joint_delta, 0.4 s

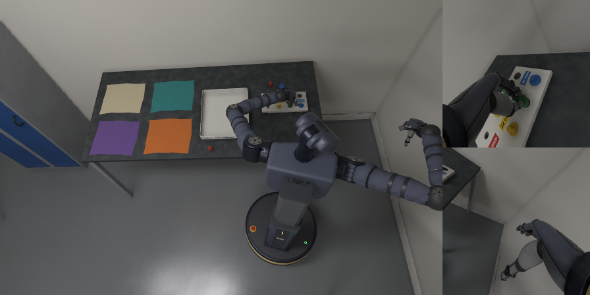R joints 43 124 -44 121 109 -45 7, 374 -483 335, 0 0 -100, 100 0 0, 96, tips 15 -12 123, 21 106 124, 4 106 125, -13 107 122, -28 104 102. L joints 65 35 -83 85 47 -46 39, 636 114 68, 5 -4 -100, -92 39 -6, 5, tips 15 -38 124, 24 -58 125, 7 -57 125, -10 -43 56, -22 -42 51. Torso joints 780. Base. Camera -574 76 1734, 42 21 -88, 27 -96 -9

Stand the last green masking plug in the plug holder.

L492497497492491512503495t501487496i498509497m500506497r500500500l500500500 B500500500
